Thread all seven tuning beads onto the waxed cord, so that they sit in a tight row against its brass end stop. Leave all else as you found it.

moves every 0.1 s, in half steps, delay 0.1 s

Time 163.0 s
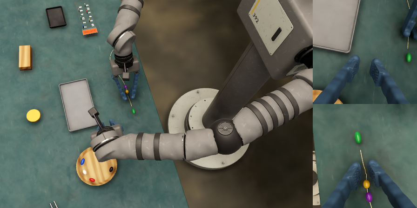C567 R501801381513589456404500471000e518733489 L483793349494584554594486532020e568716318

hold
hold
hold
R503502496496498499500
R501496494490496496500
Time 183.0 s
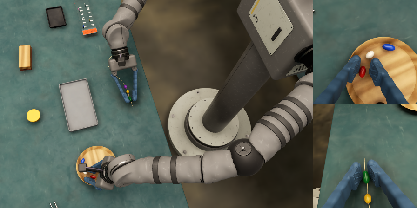C567 R504798376526559424405500467010e527750498 L470800304454588511523500597017e578713302

hold
hold
hold
L500500500
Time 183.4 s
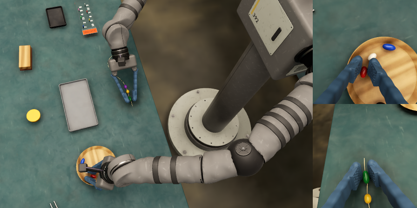C567 R504798376526559424405500467010e527750498 L470800304454588511523500597011e578713302

hold
L500500500500500500497
hold
hold
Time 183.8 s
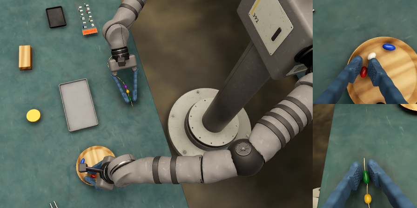C567 R504798376526559424405500467010e527750498 L471800304454588511523500597010e578713302

R500500500494500499500 L502488502
R500498502490500496500 L507474507500502500500
R500500502487502496500 L517458523500508500500
R498498502485502495500 L528450541502516500500
R500498500485500495500 L539452561502526502500
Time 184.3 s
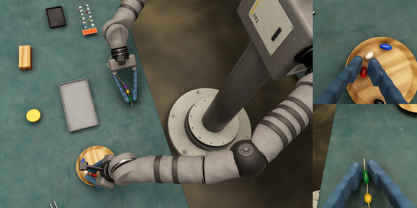C567 R504798376527554420405500468010e529752499 L472796307454588512525500597010e581708299

R500498500485500495500 L547458572504536503500
L552468581504542503500
L553474584506544503500
L555482588506544503500
